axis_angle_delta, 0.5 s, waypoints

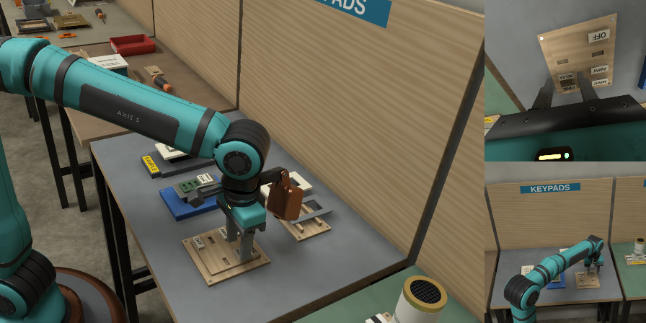R 357 -478 50, 0 0 -100, 29 96 0, 45. Camera -109 -909 670, 61 57 -55, 70 -71 4

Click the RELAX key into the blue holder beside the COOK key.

position: -0.1 0.0 -2.0
